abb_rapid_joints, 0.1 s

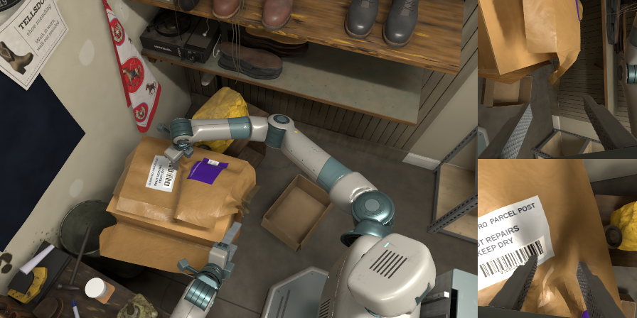R joints 71 39 -58 80 -118 98 -129, 748 -342 821, 20 -6 -98, -32 -95 -1, 62. L joints 102 32 -108 130 82 -19 -77, 433 -98 922, -5 -83 -56, 4 -56 83, 80. Torso joints 578. Camera 290 192 2000, 18 -46 -87, -94 -34 -2
T_ROB_R: MoveAbsJ [70.6,38.8,-57.8,80.1,-118.3,98.3,-128.7], vmax, fine, tool0;
T_ROB_R: g_MoveTo 61.7;
T_ROB_L: MoveAbsJ [101.6,32.1,-108.4,129.9,81.6,-18.9,-76.8], vmax, fine, tool0;
T_ROB_L: g_MoveTo 80.4;
Set_torso [578.1];

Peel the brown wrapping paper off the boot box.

T_ROB_R: MoveAbsJ [69.6,40.7,-57.8,81.1,-118.1,97.8,-129.0], vmax, fine, tool0;
T_ROB_R: g_MoveTo 53.9;
T_ROB_L: MoveAbsJ [101.8,32.1,-108.5,129.8,82.3,-18.9,-77.4], vmax, fine, tool0;
